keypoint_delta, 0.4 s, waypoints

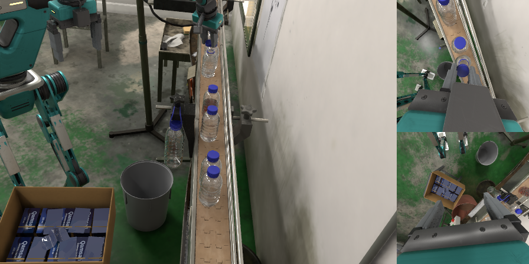R -256 462 836, 0 100 0, 72 0 69, 94. L 99 605 1237, 18 93 31, 85 1 -52, 29. Camera 1535, 6 64 76, 100 -10 0

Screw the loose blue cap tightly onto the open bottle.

R500500500 L507513503476498521525499489
